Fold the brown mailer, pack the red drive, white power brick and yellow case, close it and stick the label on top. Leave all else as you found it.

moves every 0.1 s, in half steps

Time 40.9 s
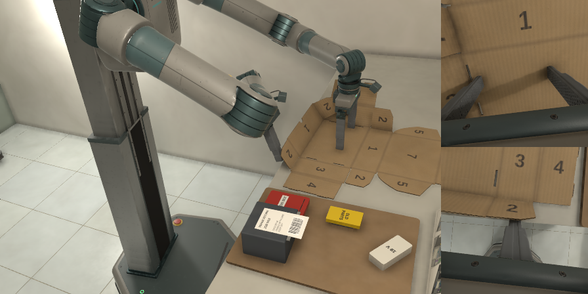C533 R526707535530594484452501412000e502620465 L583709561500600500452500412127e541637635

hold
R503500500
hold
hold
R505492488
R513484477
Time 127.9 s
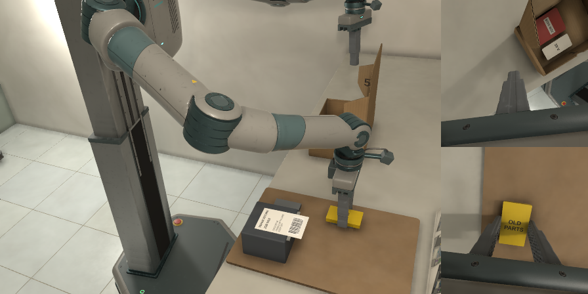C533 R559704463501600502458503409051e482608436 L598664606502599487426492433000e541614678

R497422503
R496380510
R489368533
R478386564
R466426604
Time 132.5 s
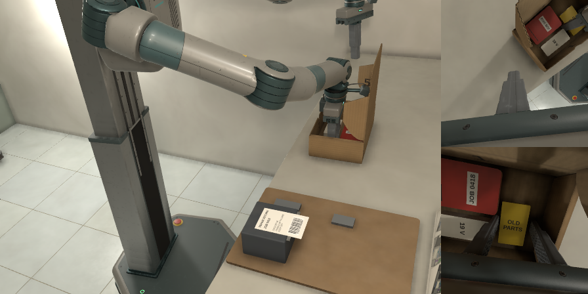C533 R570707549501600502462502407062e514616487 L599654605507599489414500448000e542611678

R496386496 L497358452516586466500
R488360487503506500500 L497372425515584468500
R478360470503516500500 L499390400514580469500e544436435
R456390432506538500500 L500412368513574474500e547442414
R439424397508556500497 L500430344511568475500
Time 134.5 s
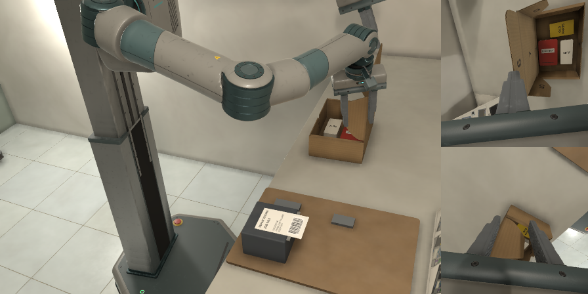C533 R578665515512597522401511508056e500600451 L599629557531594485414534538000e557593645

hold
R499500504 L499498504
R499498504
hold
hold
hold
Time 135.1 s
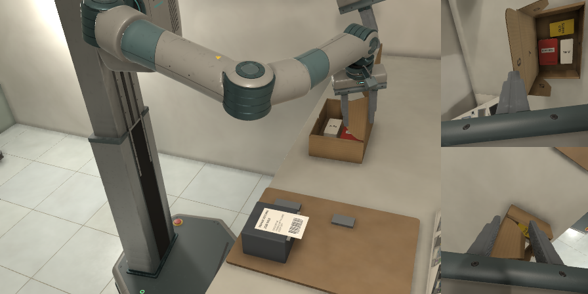C533 R579665516512597522401511508056e501600452 L600629558531594485414534538000e557593645

L501512499
L505524497
L505526497
L501518499
L483508507
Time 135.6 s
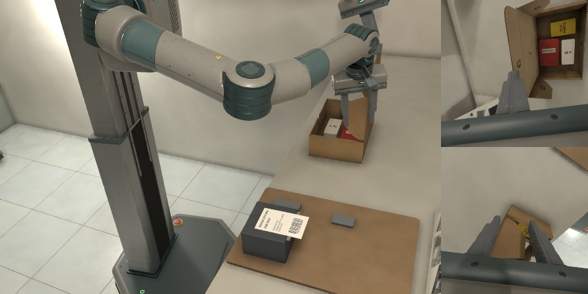C533 R579665516512597522401511508056e501600452 L601633557531594485414534538000e557595645

L461506516
L445510523
L438518525
L440532525
L442548523
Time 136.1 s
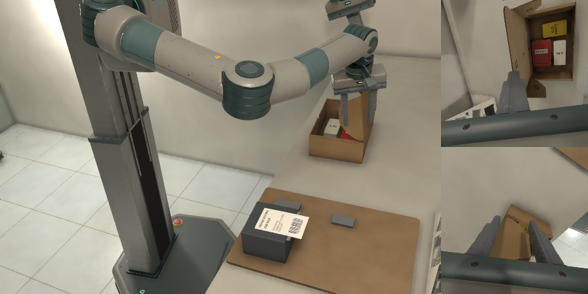C533 R578665516512597522401511508056e501600452 L592634561532593485414536537000e555598651

L450568520
L461590516
L479600508
L492590503
L497568500
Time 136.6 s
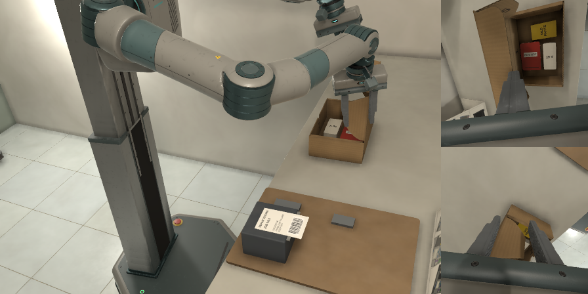C533 R579666516512597522401510508056e501600452 L585649564531594485414535538000e552607655

L497542500
L499494499
L501450499
L511418494
L519404490
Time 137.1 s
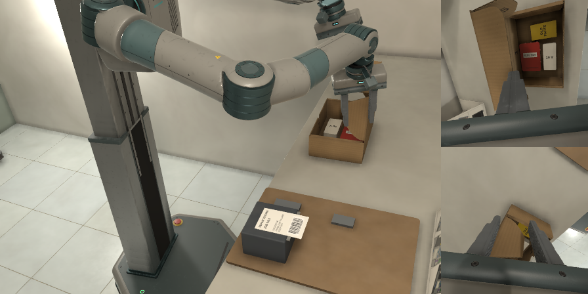C533 R579665516512597522401511508056e501600452 L586647564531594485414534537000e552606655

L515406492
L510414504500502503510
L524444551499508510509
L544478601498518517517
L563502639497524524500
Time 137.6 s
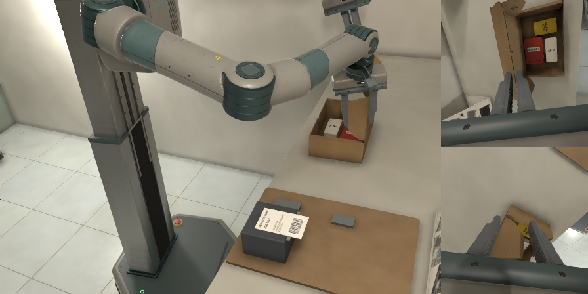C533 R579665515512597522401511508056e501600452 L591633569526595484414530541021e554597658

L570516653496528529525
L569528642496528529500
L563546618496528526510
L556576579496528523500e495514506
L546604544495526520500
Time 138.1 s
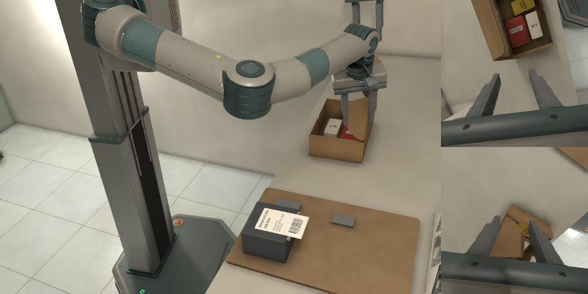C533 R579665516512597522401511508056e501600452 L606641595503598479419515557057e549597671

L540634509497524519500
L533644487498522514500
L522612482499516510500
L509564487
hold
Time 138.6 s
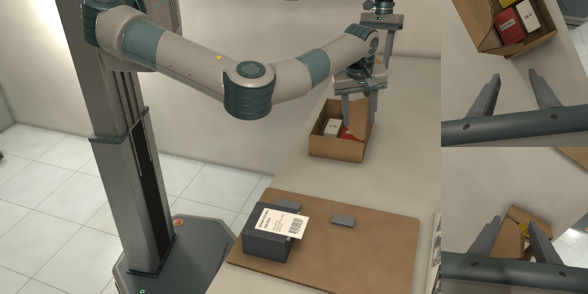C533 R579666516512597522401511508056e501600452 L613664595489597477427508568057e551605661

hold
hold
hold
hold
L498498496
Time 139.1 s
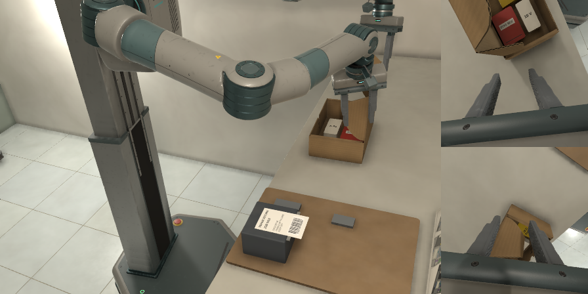C533 R579665516512597522401511508056e501600452 L613665595489597477427508568057e551606661

L497496495
L497496495
hold
hold
hold
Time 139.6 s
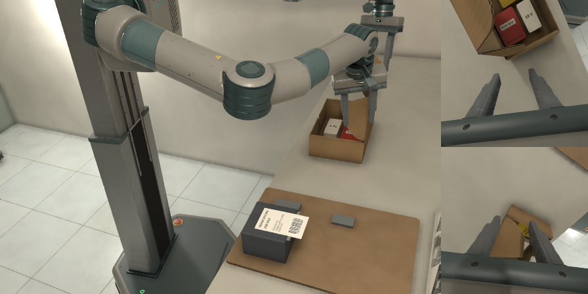C533 R579665516512597522401511508056e501600452 L613665594489597477427508568057e551606661

R510498525 L487496470
R523498550 L476496443
R528496565 L470496428
R523498564 L469498435
R513506557 L469504448
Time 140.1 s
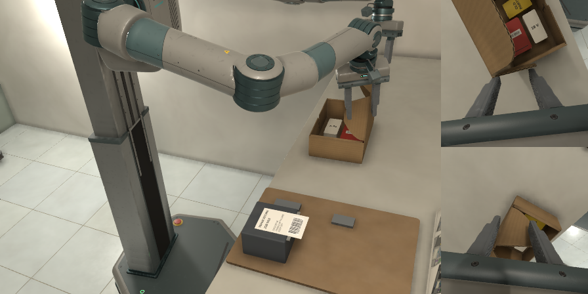C533 R583665526512597522401510508056e506600459 L608665584489597478427508568057e552607657

R502512552 L467512462
R488514540 L463514481
R476514530 L462516498
R457518524 L454518513e484518534
R445526523 L443524522e480516546
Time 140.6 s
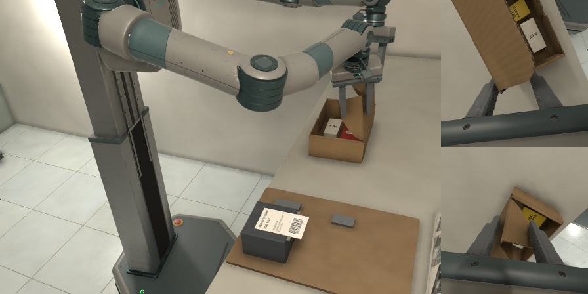C533 R580669533512597521401511508056e508602463 L601668582490597477427508568057e550610659

R440532522 L440532525e477522547
R444540517 L446538522e477524538
R455544511 L459544519
R466550505 L471550517
R474552499 L484554515
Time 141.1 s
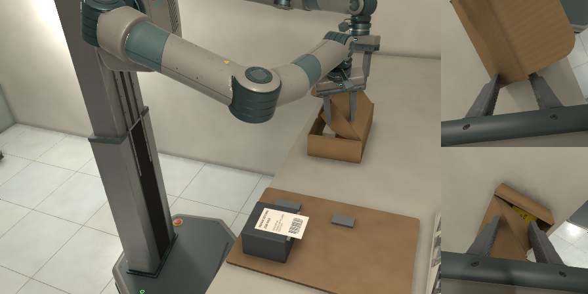C533 R571677536513597522401511508056e504607460 L593677586490597477427508568057e545615667

R483554492 L491552516
R487552488 L498550514
R492548485 L502546513
R495538485 L505536510
R498530487 L505528507
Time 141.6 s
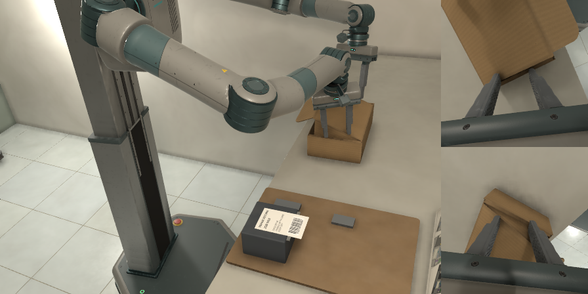C533 R569686534512597522401511508056e502613459 L593686589489597477427508568056e543619669

R500520492 L504518504
hold
hold
R500496497 L500494497
R504482496 L501480496
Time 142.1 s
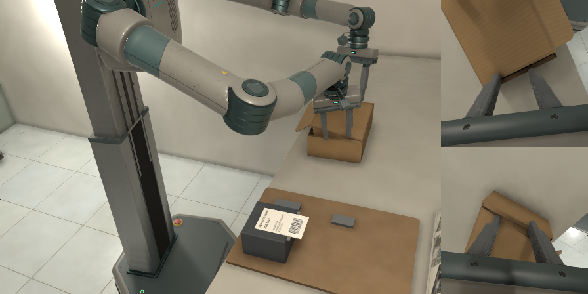C533 R569688534512597522401511508056e501614459 L593688589489597477427508568057e543620668

R508466494 L507464493
R516454491 L515450492
R523448486 L524446492
R521448476 L531448498
R518452462 L533450511
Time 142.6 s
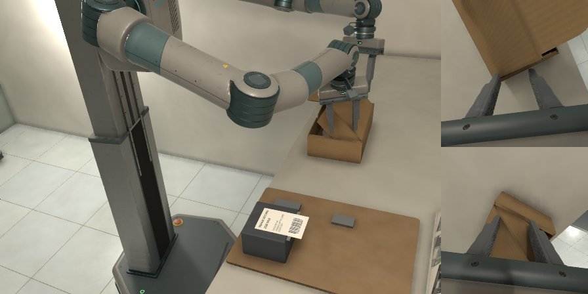C533 R573679531512597522401511508056e503609458 L598679588489597477427508568057e546616666

R511462443499504501500 L524452540501496499500
R509474427496510504487 L508448566504490498486
R531488429493520507500 L473438572508480500500
R561498444489528509460 L438426563514472499460
R588508461487534512460 L412416550518466500460e480460568
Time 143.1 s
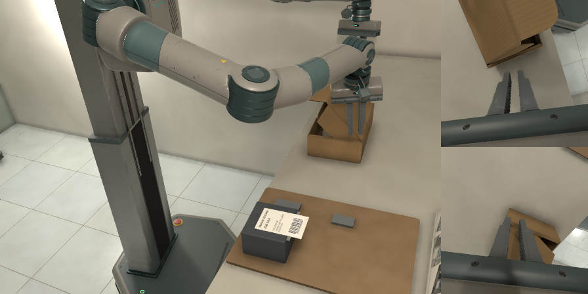C533 R580676518510598517402507519003e503605456 L595667600493598481420505559000e544610675

R596512470487536512484 L403416542518464500486
R572510479489526509500 L425438530514474502500
L454464515
L479484503503494503500
hold
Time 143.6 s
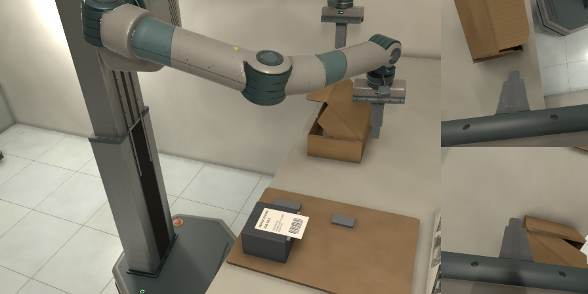C533 R591678515506599510405502532000e511603469 L584657605495599488412501548000e541605684

hold
R499498501
R499498501
hold
hold
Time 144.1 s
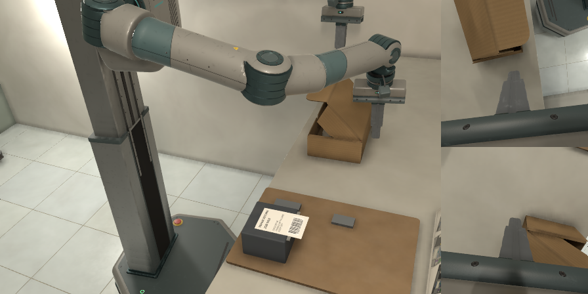C533 R592678515507599510405503532000e511602469 L584657605494599488412501548000e541605684

hold
hold
hold
R497498497
R496498496 L496496499
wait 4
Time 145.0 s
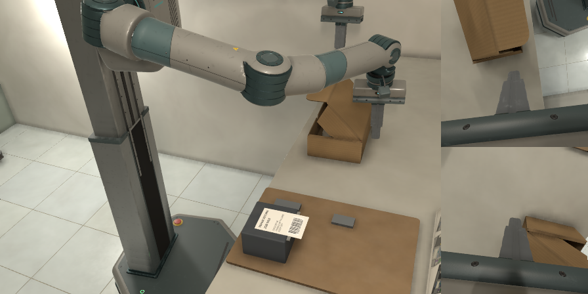C533 R591678515507599510405503532000e511602469 L584657605494599488412501548000e541605684

R514514542496504502500 L462480453505496497500
R530528586492508503500 L427466405511492497500
R542542624488510505500 L400470365515490495500e554488401
R544544631485512505500 L396486359515490495500e557484385
R538542617486510504500 L413506382512490495500e545492395
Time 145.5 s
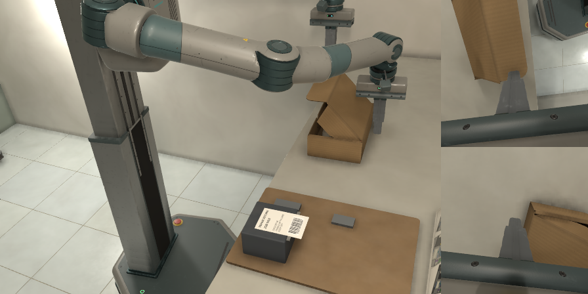C533 R598684530504600505407502536000e519604491 L571653588498600494410500543000e548603671

R527536596490508502500 L433522413508492497500
R514536577492506500500 L451528440507494498500
R496540558494504500500 L470522462
R482542541 L483514480
R476532521 L494514492
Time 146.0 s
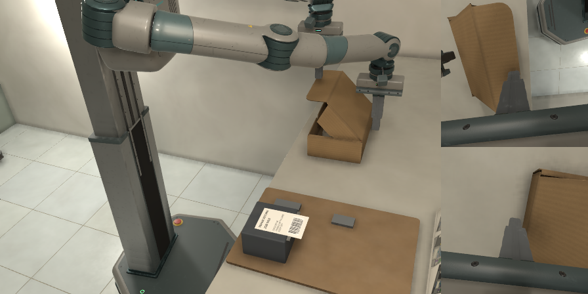C533 R602692546501600499408502540000e521606519 L562658576500600499408500540000e552605659

R478518510 L496524496
L490542499497500495500
L483562504494500486500
L485576505492500479500
L490584505490500475500
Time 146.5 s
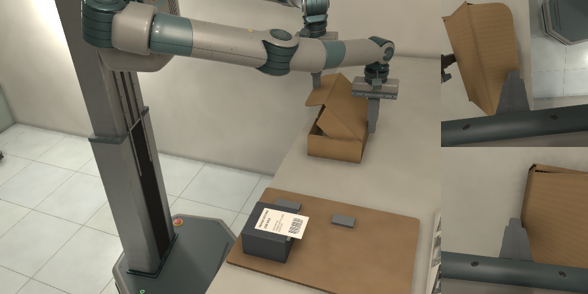C533 R599695548502600499408502540000e521608517 L560667576505600497408506539000e549611662

L501582499489502474500
L512578492489502474500
L518566489489502474500e470552519
L521554489492500476500e472550513
L514540491493500483500
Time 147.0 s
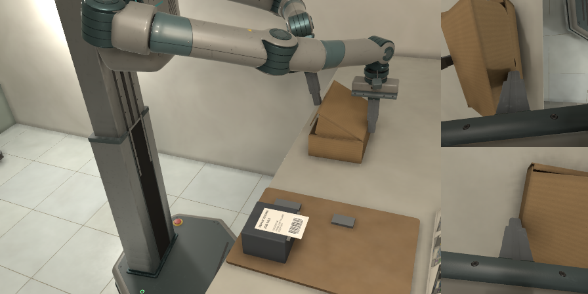C533 R599695548502600499408502540000e521608517 L562682575522597489411525539000e543621667

L505532494
L497526497
L492524500
hold
hold
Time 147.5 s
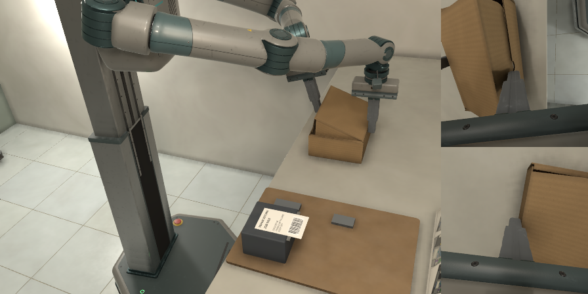C533 R600695548502600499408502540000e521608517 L562688575526596487412529538000e540626668

hold
hold
L493498502
L488488505501502501500
L483456507503502508500
R496494496 L486420506508500518500
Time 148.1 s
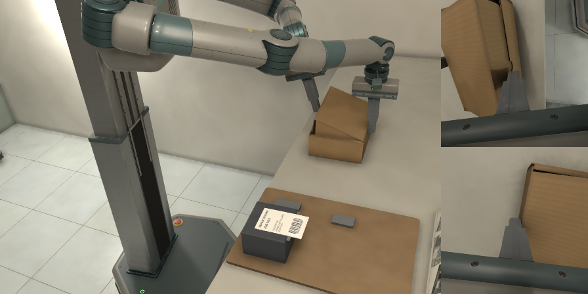C533 R600695548502600499408502540000e521608517 L561687576525596488412528539000e541625669

R512472481 L508396497513500528500
R525448463500502500510 L530396484515500535500
R521438449500502500508 L544434478512500532500
R500440443 L547480475511500526500
R480444442500500500507 L545516476508500521500
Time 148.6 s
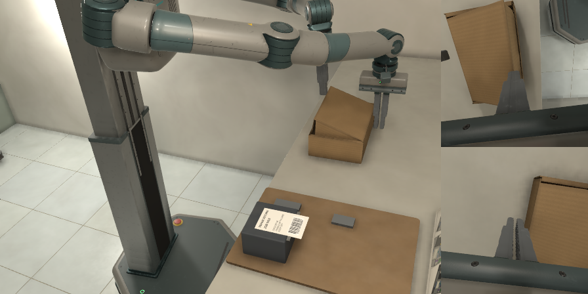C533 R603687542502600499409502541006e522603514 L567672574505600496409507540000e549614659

R466442433500500497500 L529540483506500514500
R453438423498500496516 L507556495
R443434414497500492500 L488564505
R433436410495500488515 L482564508
R425440409494500486500 L488562505
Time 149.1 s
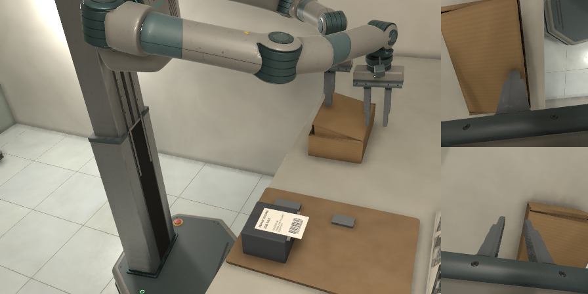C533 R594675526506600497409507540040e518598483 L569682572499600499409500541000e548618655

R423446410493500483500 L495558503
R438460428495500488500 L499542499
R461476457
hold
R493496496 L500502500
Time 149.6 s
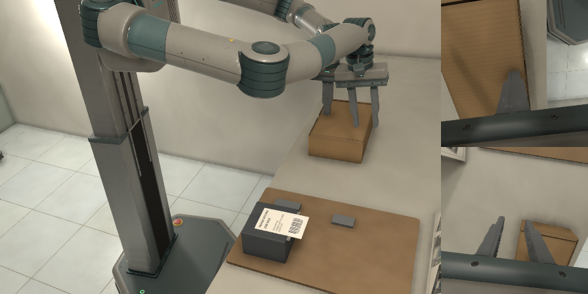C533 R584668514515599493410516540040e509595463 L569690572499600499409500540000e546622655

hold
hold
hold
R474502463481524491500 L512466508500494500500
R448504429462550485500 L525436517500486500500
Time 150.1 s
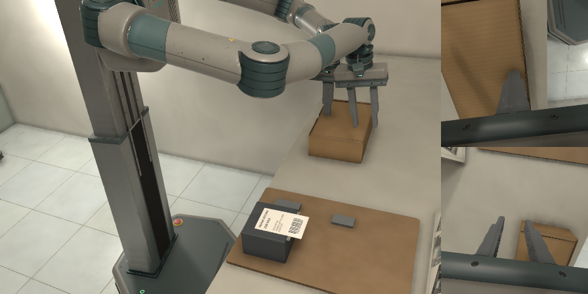C533 R583668513515598491411517542040e509594462 L569690572499600499408500540000e546622655

R425504401449570479500 L537422528499474501500
R417502391445578478500 L540432536499464501510
R413502390443580476500e505496507 L545446540497456503507
R410502390442580475500e518474524 L548456543497450503500
R409500392441580476500e529446539 L551460542497448503500
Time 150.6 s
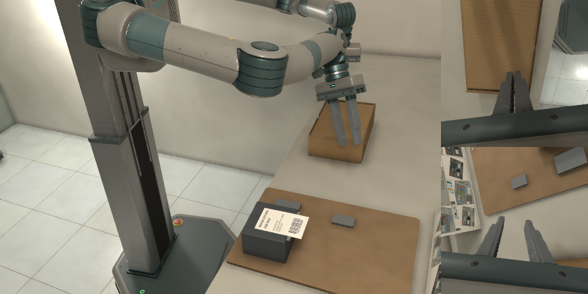C533 R567669492512585449446549568040e508593461 L578677579498600497401499516004e548616660

R406496392441580476500e534434549 L549460541496448502505
R403494392441580476500e536444559 L549460544496448502500
R401496395442580478500e532464558 L548462543497448503500
R406500401445576478500e521498543 L548462543497448503500e502478515
R411510407451568480500e510534525 L546464541497452503500
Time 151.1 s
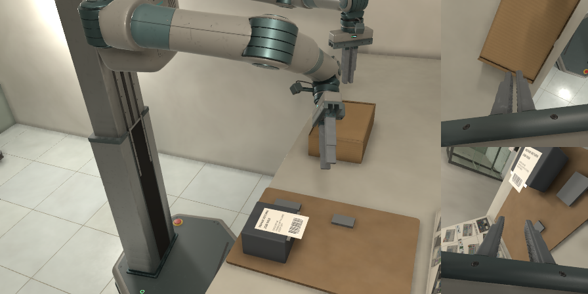C533 R548670471486557419493581558040e514583470 L589669588497600494402496479008e548612665

R423528415458556484500e496556504 L533474529499466501500
R432546423468544488500e493568499 L516484515499482501505
R445566432478530491500
R458576441487518494500 L500496500500498500497
R474558460
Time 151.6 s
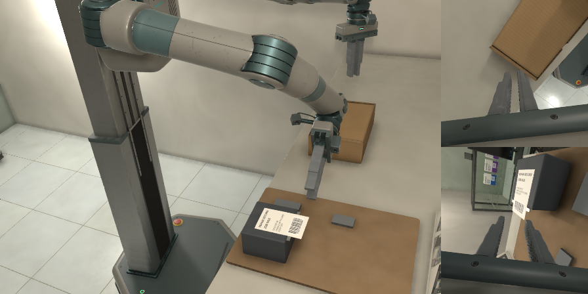C533 R535680456464541416515591538040e513595469 L593666592497600493407495465010e548610667

R485534478
hold
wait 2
R499498499
hold
hold
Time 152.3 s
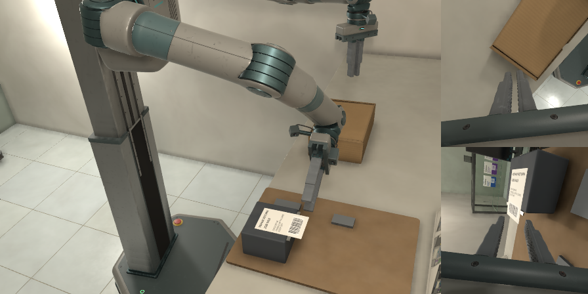C533 R533684454464540416516592537040e512598468 L594666591497600493407495465011e548610667

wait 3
L497498500
hold
hold
R487512475
R477524450
R468534431
R468534428500500500484 L496496499
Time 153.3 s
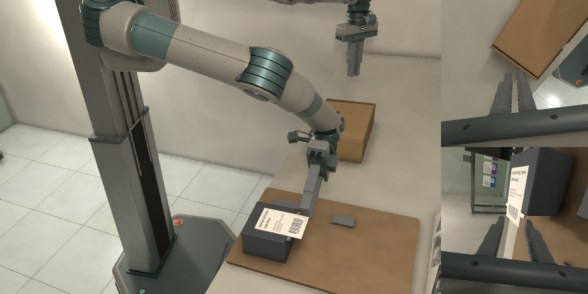C533 R531687448464540416516592537040e510599465 L594667592497600493407495465011e548610667

R473526443
R482516463
hold
hold
hold
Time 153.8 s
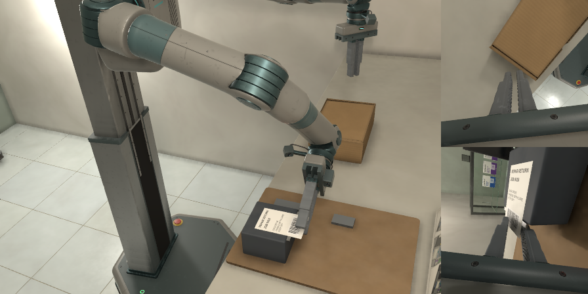C533 R527691440464540416516592537024e507601461 L593666592497600493407495465011e548610667

R499500499500500500476
hold
R499506501
hold
hold
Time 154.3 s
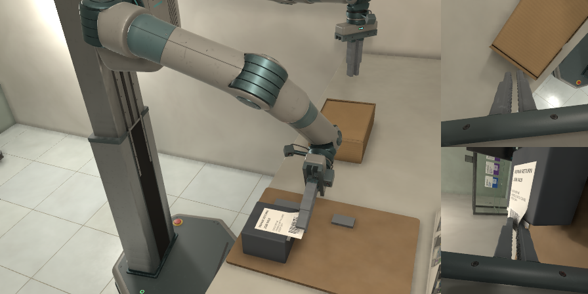C533 R527690440463538415515593535008e507601461 L593666592497600493407495465011e548610667

R499506501
R499502501
R497488503
R499472501
R497454503
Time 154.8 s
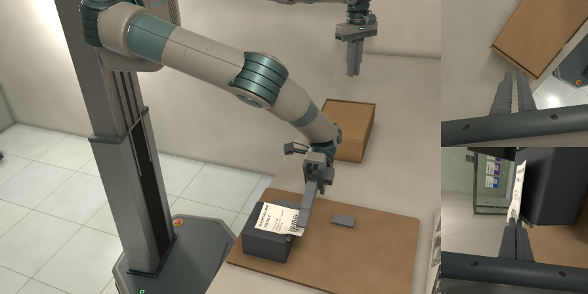C533 R527688440463538415515592536000e507599460 L593666592497600493407495465011e548610667

R499430501
R497416500
R496416502
R496438499 L497498500
hold
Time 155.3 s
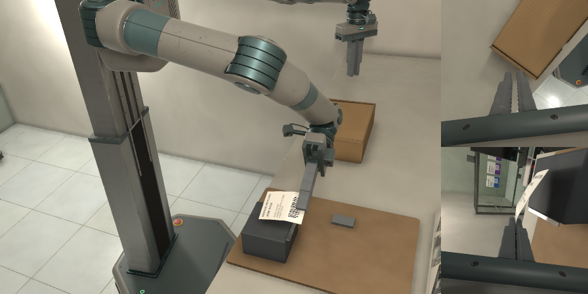C533 R527674440464540416516592537000e505588455 L593666592497600493407495465011e548610667

hold
hold
hold
hold
hold
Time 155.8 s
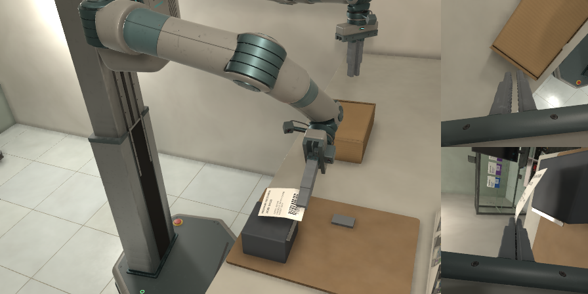C533 R527672440464540416516592537000e505587455 L594666592497600493407495465011e548610667

hold
R497498503
hold
hold
hold
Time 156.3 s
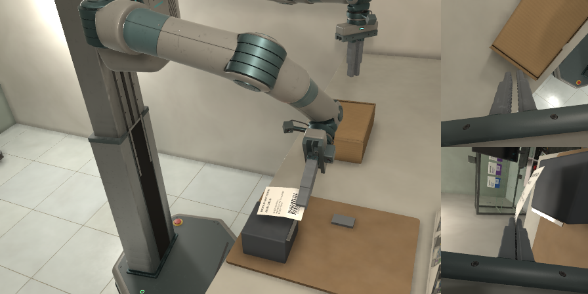C533 R527672440464540416516592537000e505587455 L594666592497600493407495465011e548610667

hold
R512494538513472501500
R526488576526444504500
R536484607536422505500
R538482622539414505500e503430503
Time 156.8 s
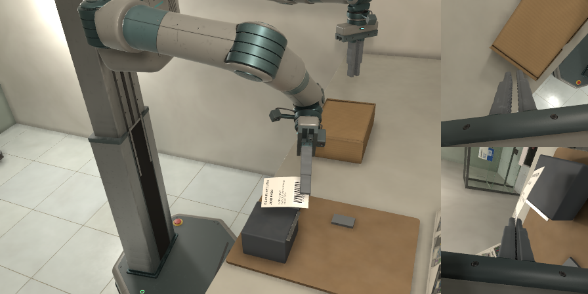C533 R532671452489551415501586551000e506581455 L594666592497600493407495465011e548610667

R538482628539412505500
R539484631539410505500
R540486632536410508500
R539486634532410507500e486468485
R540488635524408506500e486482482
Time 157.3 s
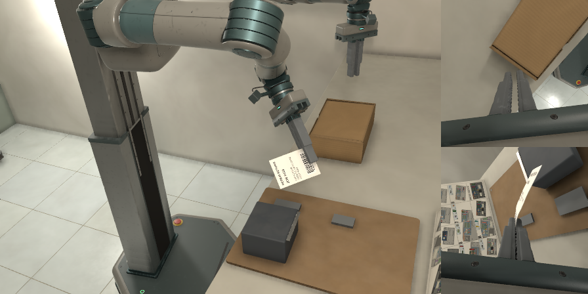C533 R541668479534571438461571559000e505569454 L594666592497600493407495465011e548610667

R540490638519406506500e488492484
R542492639513404504500e486510480
R543494641507402501500e488518481
R543498641503402500500e486532477
R543500641503402497500e483536474
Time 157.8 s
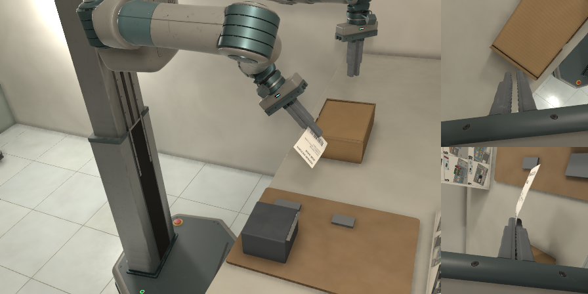C533 R549667504560575473431566530000e503570451 L593666592497600493407495465011e548610667

R542502639504404493500e471562458 Le503500494
R542502634508406485500e459576450
R536502615510418482500e458580451
R531502597512430481500e448602451
R527504583512442481500e436632451
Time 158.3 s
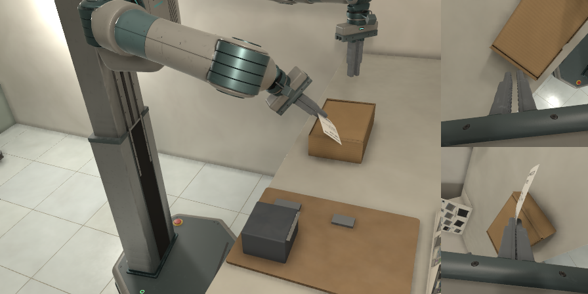C533 R558667532569569520432572486000e497584444 L593666592497600493407495465011e548610667

R527504581514444478500e421658454
R530506580518442473500e422656468
R532506585521438470500e437628484
R532508593525430466500e463598505
R533508602529426464500e496566526
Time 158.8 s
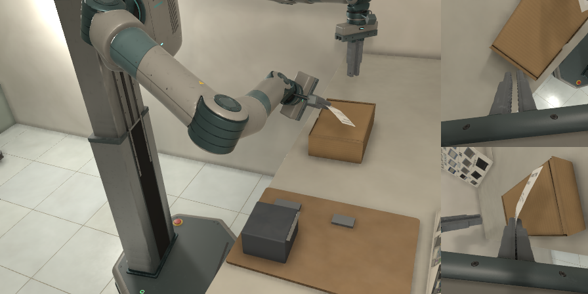C533 R564669551563552558457585471000e485610439 L593666591497600493407495465011e548610667

R530510605529424464500e534530546
R530506602529426464500
R526502579524442470500
R515498546516464479500
hold
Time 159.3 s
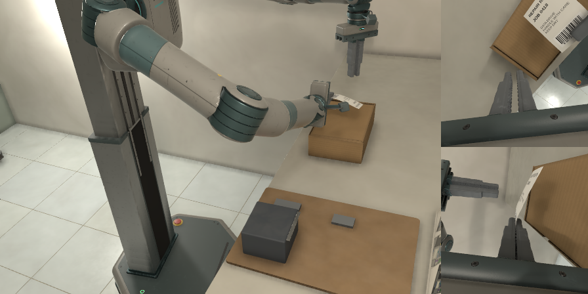C533 R570670568540530587487596473000e495612449 L594667592497600493407495465011e548610667

hold
hold
R499498499
hold
R500504500 L498500496
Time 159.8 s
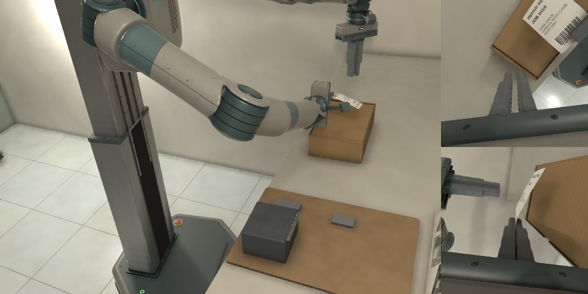C533 R570670568539529587489596474000e495612450 L593666592497600493407495465011e548610667

R499528501e508510515 L495510466501500499500
R497556500e508522524 L493522435504500498500
R497570500e510528531 L492532407505500497500
R497570497e510528531 L493536397507500495500
R497560497e510522528 L491536396507500495500
